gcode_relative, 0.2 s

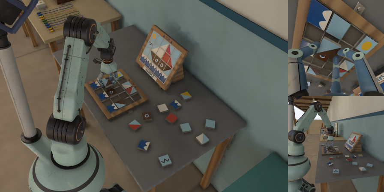R 417 193 62, -1 -2 -100, 94 -33 0, 37, tips 0 -53 146, 11 7 146, -11 7 147. Base. Camera -298 -577 1074, 54 40 -74, 60 -80 1

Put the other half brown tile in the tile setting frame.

G91 G1 X-0.9 Y4.2 Z-1.6 A0.0 B0.0 C0.0 S22.2
